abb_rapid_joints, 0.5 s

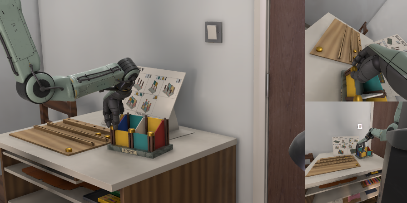R joints -32 10 88 39 -89 -76, 401 355 100, -1 4 -100, -34 94 4, 19, tips 19 36 149, 31 74 150, 8 74 150, -14 52 67. Torso joints 811. Base. Camera 451 -1491 581, 6 98 -21, 100 -6 -4
MoveAbsJ [-31.6,10.0,88.4,38.5,-88.9,-75.7], vmax, fine, tool0;
g_MoveTo 19.2;
Set_thumb [19.2,35.8,148.5];
Set_index [31.0,74.5,149.6];
Set_middle [7.6,73.7,149.7];
Set_ring [-13.6,52.0,67.0];
Set_torso [811.0];
Set_base [0.0,0.0,0.0];

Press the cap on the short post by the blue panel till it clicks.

MoveAbsJ [-31.5,9.9,89.4,38.5,-89.6,-75.2], vmax, fine, tool0;
g_MoveTo 17.7;
Set_thumb [19.6,40.5,147.5];
Set_index [30.2,74.3,149.2];
Set_middle [7.7,73.2,148.8];
Set_ring [-13.6,48.3,78.7];
Set_base [-0.2,0.0,0.0];
